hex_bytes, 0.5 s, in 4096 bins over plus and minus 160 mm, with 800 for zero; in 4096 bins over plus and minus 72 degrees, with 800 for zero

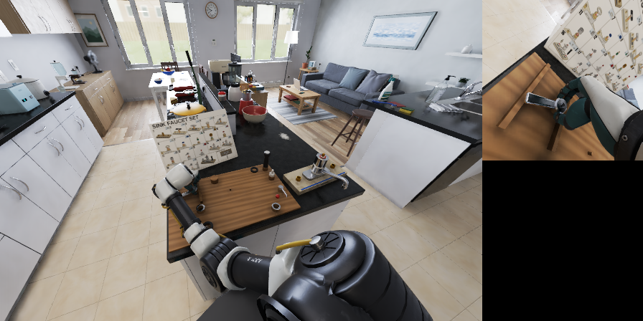R -225 593 516, 20 98 8, -36 0 93, 27, tips 15 25 124, 24 68 125, 6 66 125, -9 40 59, -21 39 54. Base. Head -42 38. Camera 624, 0 63 78, 100 0 0

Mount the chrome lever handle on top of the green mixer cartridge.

5888094197CB8016FBE028008008008008008008008008007F58157E87FC8107E7800800800800800
